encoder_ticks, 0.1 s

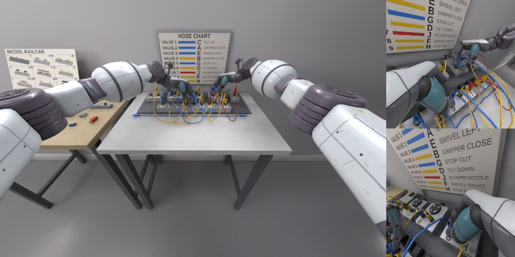R joints 120 21 -82 29 127 -61 -3, 1046 -131 922, -24 65 -72, 96 26 -8, 0, tips 19 44 152, 24 70 154, 9 56 78. L joints 120 30 -87 65 120 -50 19, 930 1 925, -35 -61 -71, -92 37 14, 0, tips 18 -45 152, 27 -70 154, 9 -56 78. Torso joints 312. Base. Head 0 40. Camera 251 1 1272, 77 0 -64, 0 -100 0
3412,2285,1117,2379,3496,1352,2017,0,19,44,152,24,70,154,9,56,78,3418,2385,1060,2784,3412,1474,2264,0,18,-45,152,27,-70,154,9,-56,78,312,0,0,2048,2048,2503

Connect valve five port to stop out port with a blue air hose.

3413,2283,1110,2375,3503,1353,2016,0,23,58,147,27,58,149,9,56,82,3416,2382,1060,2780,3413,1474,2262,0,23,-59,147,27,-58,149,9,-55,83,312,0,0,2048,2047,2503
